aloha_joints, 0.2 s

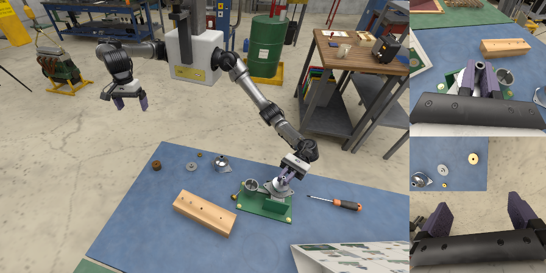R joints 108 5 -90 61 -75 95 42, 604 24 361, 4 7 -100, 26 -96 -5, 94. L joints 19 49 20 66 -77 61 -66, 561 644 160, 90 -39 -21, -40 -92 0, 13. Torso joints 349. Base. Camera 1057 555 787, -65 -31 -69, -41 91 -2
[0.325, 0.858, 0.351, 1.147, -1.346, 1.068, -1.155, 0.14, 1.882, 0.096, -1.578, 1.068, -1.304, 1.662, 0.728, 1.00, 0.349, 0.000, 0.000, 0.000]

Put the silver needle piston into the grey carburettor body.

[0.324, 0.852, 0.352, 1.138, -1.343, 1.068, -1.169, 0.08, 1.882, 0.095, -1.578, 1.067, -1.304, 1.662, 0.728, 1.00, 0.349, 0.000, 0.000, 0.000]
